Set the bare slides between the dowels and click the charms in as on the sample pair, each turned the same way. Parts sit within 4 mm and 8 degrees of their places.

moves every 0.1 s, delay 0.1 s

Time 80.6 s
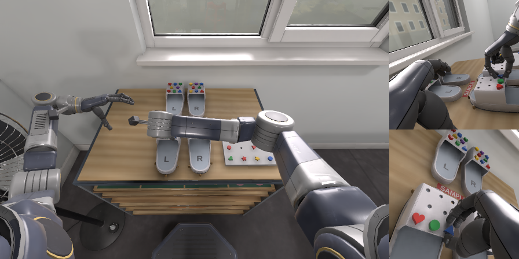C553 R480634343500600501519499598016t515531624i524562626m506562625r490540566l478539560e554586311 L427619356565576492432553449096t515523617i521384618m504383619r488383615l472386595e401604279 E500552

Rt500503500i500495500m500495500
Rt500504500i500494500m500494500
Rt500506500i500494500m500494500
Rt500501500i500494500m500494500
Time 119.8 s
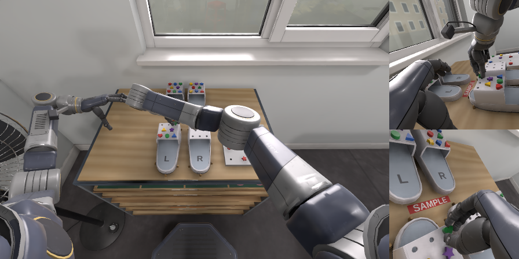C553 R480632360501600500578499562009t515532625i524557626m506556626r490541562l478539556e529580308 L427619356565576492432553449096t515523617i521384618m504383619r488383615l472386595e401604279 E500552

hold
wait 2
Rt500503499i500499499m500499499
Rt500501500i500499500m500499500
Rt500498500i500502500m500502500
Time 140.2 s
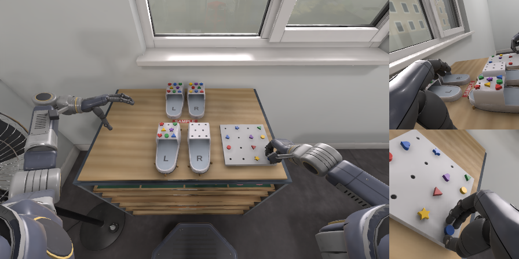C553 R580647324500600501499499600016t514529624i524561625m506560626r490540566l478539559e624585231 L427619357565576492432553449096t515523617i521384618m504383619r488383615l472386595e401604280 E500552

Rt500506500i500495500m500499499
Rt501503500i499499500m500497499
Rt501506498i499499499m500497498r500500499l501500499
Rr500500498l501500498
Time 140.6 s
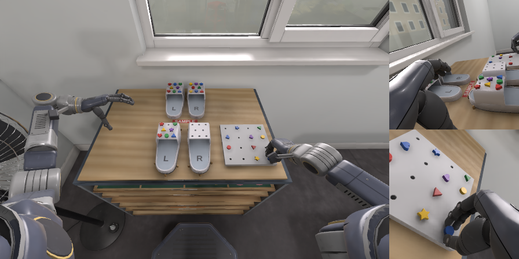C553 R580647324500600501499499600013t514531625i524558626m507558626r490540566l478539559e624585231 L427619357565576492432553449096t515523617i521384618m504383619r488383615l472386595e401604279 E500552

R501498499r500500497
R500494499l500500498
R500494499
R500497499
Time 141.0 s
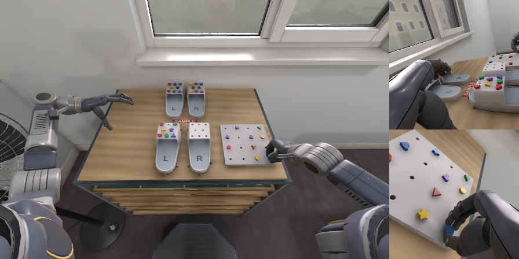C553 R580646323500600501499499600012t515531625i524558625m507558626r490540563l479539557e624584231 L427619356565576492432553449096t515523617i521384618m504383619r488383615l472386595e400604279 E500552

hold
hold
Rt499505499r500501499l500500499
hold
hold
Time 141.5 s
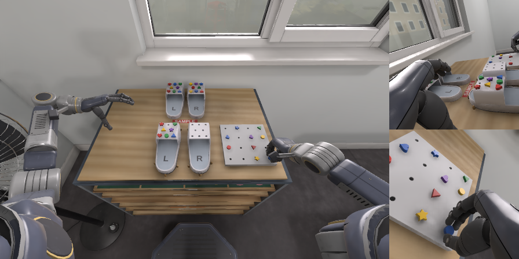C553 R580645324500600501499499600012t515531625i524558625m507558626r490540563l479539557e624584231 L427619356565576492432553449096t515523617i521384618m504383619r488383615l472386595e400604279 E500552

R499500499
hold
hold
hold
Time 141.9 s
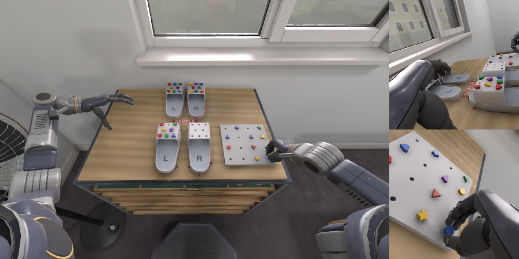C553 R580646324500600501499499600012t514531625i524558625m507558626r490541562l479539556e624584231 L427619356565576492432553449096t515523617i521384618m504383619r488383615l472386595e400604279 E500552

R500494499
R500488499
R500480499
R499473500e506481506
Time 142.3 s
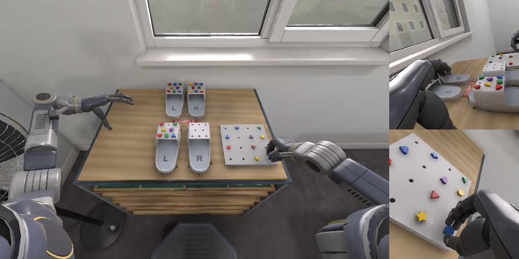C553 R580643323500600501499499600012t514531625i524558625m507558626r490541562l479539556e625583231 L427619356565576492432553449096t515523617i521384618m504383619r488383615l472386595e400604279 E500552

R492465502e507478513
R483461505e505482523
R469470509e502492538
R457484513e497501554
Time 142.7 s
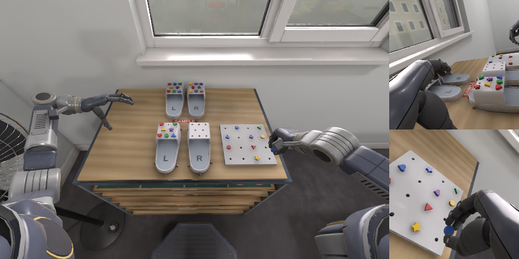C553 R576629325500600501499499600012t514531625i524558625m507558626r490541562l479539556e627574236 L427618356565576492432553449096t515523617i521384618m504383619r488383615l472386595e400604279 E500552

R451494516e491506563
R450498516e484509564
R451499516e478508562
R450499515e473506560
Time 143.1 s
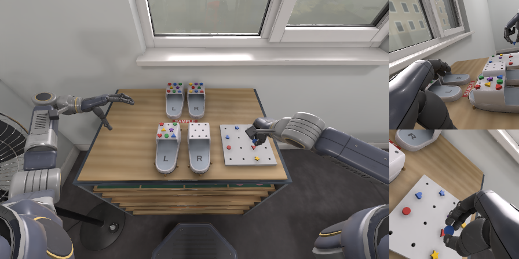C553 R557625331500600501499499600012t514531625i524558625m507558626r490541562l479539556e624576261 L427619356565576492432552449096t515523617i521384618m504383619r488383615l472386595e400604279 E500552

R450499515e467505557
R450499515e462503553
R450499515e460503547
R450499515e458501542
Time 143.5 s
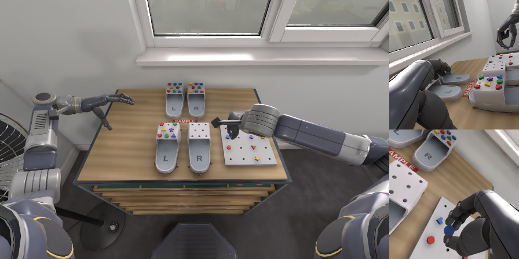C553 R535625339500600501500499600012t514531625i524558625m507558626r490541562l479539556e610578286 L427619356565576492432553449096t515523617i521384618m504383619r488383615l472386595e400604279 E500552

R450499515e456500537
R451499516e452498533
R451499515e453497528
R451499515e452498523
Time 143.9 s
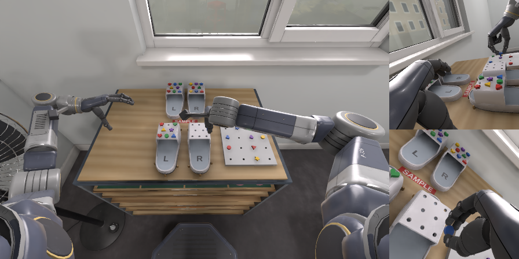C553 R513625346501600501500499600012t514531625i524558625m507558626r490541562l479539556e591578303 L427619356565576492432553449096t515523617i521384618m504383619r488383615l472386595e401604279 E500552

R450499515e451498519
R451499515e451497515
R452499515e451496511
R455499514e453496507
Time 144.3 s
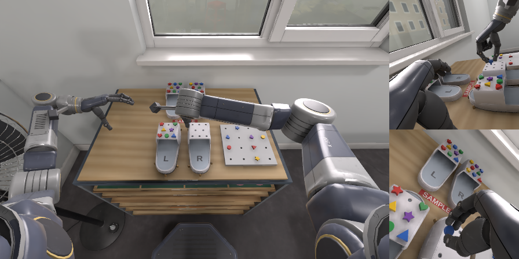C553 R491624353501600501500499600012t514531625i524558625m507558626r490541562l479539556e569576312 L427619356565576492432553449096t515523617i521384618m504383619r488383615l472386595e401604279 E500552

R463501511e461498503
R472503509e471501500
R483506505e480503499
R491508502e489503499
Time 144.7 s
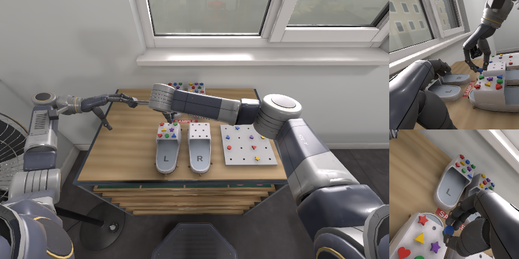C553 R475625359501600501499499600012t514531625i524558625m507558626r490541562l479539556e552575314 L427619356565576492432553449096t515523617i521384618m504383619r488383615l472386595e401604279 E500552

R497506501
hold
hold
hold
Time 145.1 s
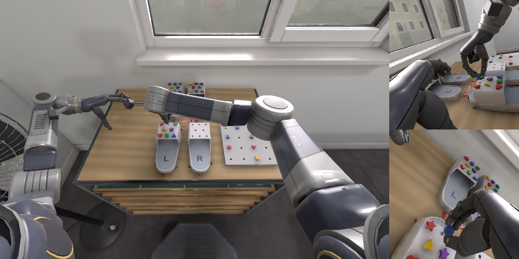C553 R472628360500600501499499600012t514531625i524558625m507558626r490541562l479539556e549576313 L427619356565576492432553449096t515523617i521384618m504383619r488383615l472386595e401604279 E500552

hold
hold
R502499499
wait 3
R501504498
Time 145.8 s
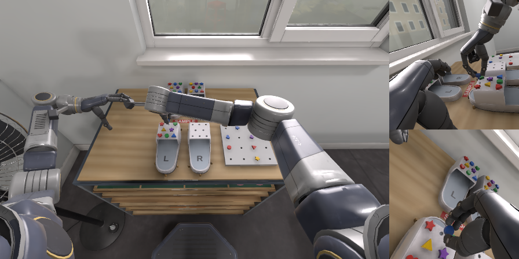C553 R472627360500600501499499600012t514531625i524558625m507558626r490541562l479539556e550576313 L427619356565576492432553449096t515523617i521384618m504383619r488383615l472386595e401604279 E500552

R501509498
R502510499
R502507499
R501506499
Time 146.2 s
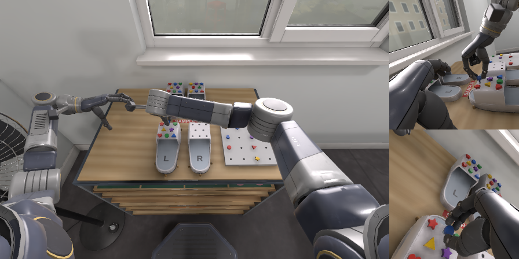C553 R472631359500600501499499600012t514531625i524558625m507558626r490541562l479539556e550578313 L427619356565576492432553449096t515523617i521384618m504383619r488383615l472386595e401604279 E500552

R501506499
R501504499
hold
hold
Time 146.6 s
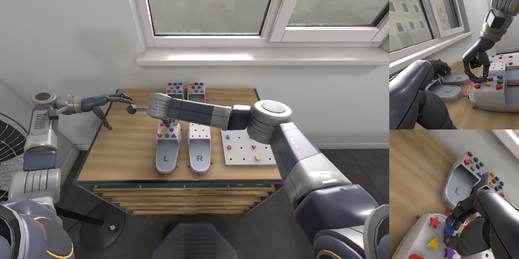C553 R472633359500600501499499600012t514531625i524558625m507558626r490541562l479539556e550579313 L427619356565576492432553449096t515523617i521384618m504383619r488383615l472386595e401604279 E500552

Rt500504499m500498499
Rt500501500i500499500m500499500
Rt500499500i500501500m500501500
Rt500498500i500502500m500502500
Rt500497500i500504500m500503500
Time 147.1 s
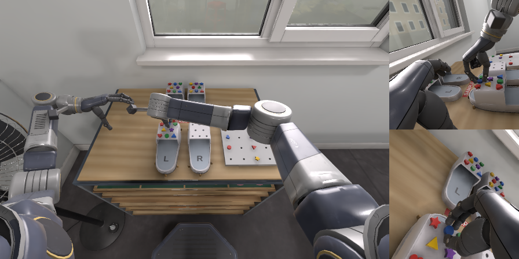C553 R472633360500600501499499600013t514530625i524559626m507558626r490541562l479539556e550579313 L427619356565576492432553449096t515523617i521384618m504383619r488383615l472386595e401604279 E500552

Ri500503500
Rt500499500i500503500m500504500r500500501l500500501
Rt501502500r500500502l500500502
R501498499
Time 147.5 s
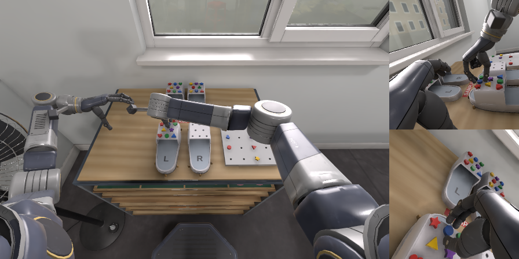C553 R472633360500600501499499600019t514528625i524562625m507562626r490541562l478539556e550579313 L427619356565576492432553449096t515523617i521384618m504383619r488383615l472386595e401604279 E500552

R501492499r500500502l500500502
R501487500
R500491508r500499502
R500499516l501500501e494496500
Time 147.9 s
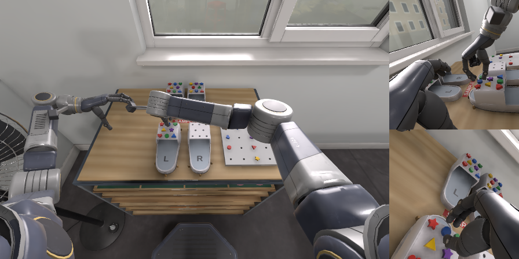C553 R472630360500600501499499600019t515530625i524563625m507564626r490541565l478539558e550578313 L427619356565576492432553449096t515523617i521384618m504383619r488383615l472386595e401604279 E500552

R500508512e496500499
R501512504e497503499
R501513499500500501500
R502516498
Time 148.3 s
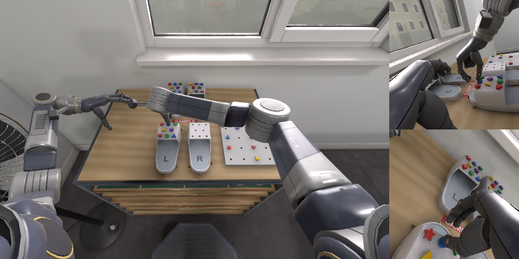C553 R472632365500600501499499600019t514530625i524563625m507564626r491540566l479539559e548578313 L427619356565576492432553449096t515523617i521384618m504383619r488383615l472386595e401604279 E500552

R502517499t501500500
hold
Rt502498501
hold
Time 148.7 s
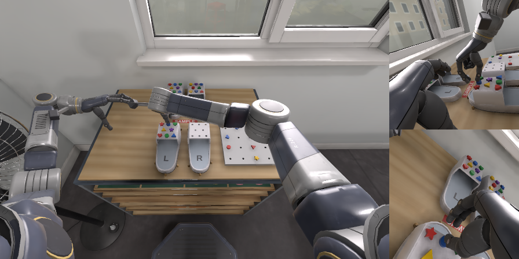C553 R471633366499600501499499600018t513531624i524563625m507564626r491540566l479539559e547579314 L427619357565576492432553449096t515523617i521384618m504383619r488383615l472386595e401604281 E500552

R503514499t503497501i500502500m499502499
R503507499
R505497498501501499500t503496502
R513484496501502499500t503496501
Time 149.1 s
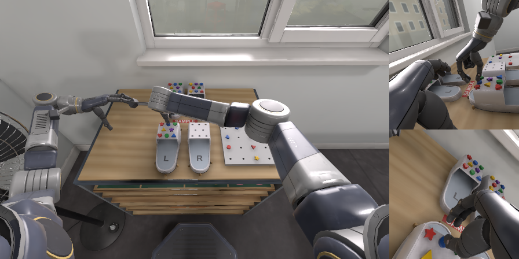C553 R472632366499600500499500600020t515530624i524565625m506565625r491540566l479539559e548578314 L427619357565576492432553449096t515523617i521384618m504383619r488383615l472386595e401604280 E500552

R524474493501504500500t501497501
R538479490501506500500t499501499e533494501
R548491489501508500500e539499498
R552499490500509500500e541502495
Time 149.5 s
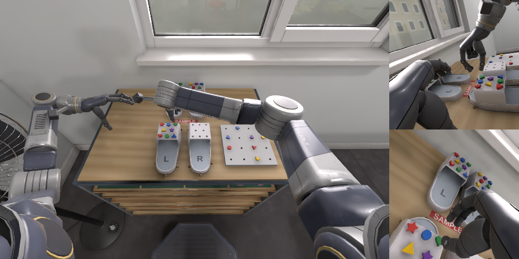C553 R482625362500600501505499600024t517526625i524565625m506566625r491540566l479539559e557576313 L427619356565576492432553449096t515523617i521384618m504383619r488383615l472386595e401604278 E500552

R552503490500509500500e541504492
R552503489500508500500t499500500e540505489
R552503489499508499500e539507486
R552503489499509499500e538505484
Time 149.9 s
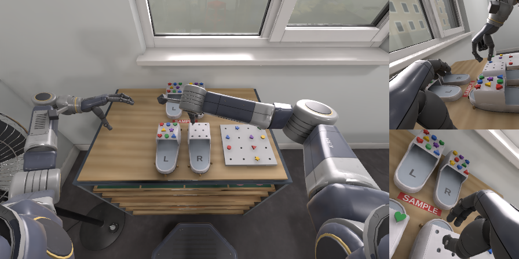C553 R504625358500600502518498598023t516528624i524565625m506566625r491540566l479539559e576578310 L427619356565576492432553449096t515523617i521384618m504383619r488383615l472386595e401604279 E500552

R551503489500509500500e538505481
R551504489500508500500e538504478
R549508489499508500500e534505477
R541518491500508500500e525511478
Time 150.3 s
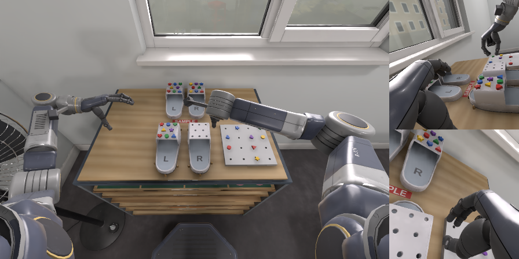C553 R526627354500600502530498595023t515528624i524565625m506566625r491540566l479539559e593580301 L427619356565576492432553449096t515523617i521384618m504383619r488383615l472386595e401604279 E500552

R530528494500508499500e516513483
R516529496
R506524498500502500500
R502514499500501500500
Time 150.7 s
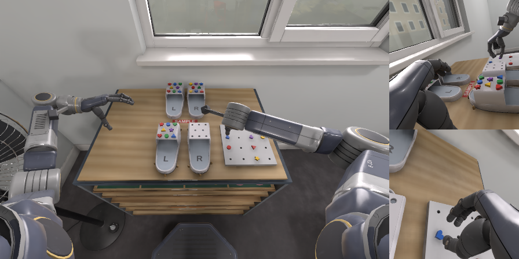C553 R539637351500600501540499592023t515528624i524565625m506566625r491540566l479539559e600585294 L427619356565576492432553449096t515523617i521384618m504383619r488383615l472386595e400604279 E500552

hold
hold
hold
R499505499
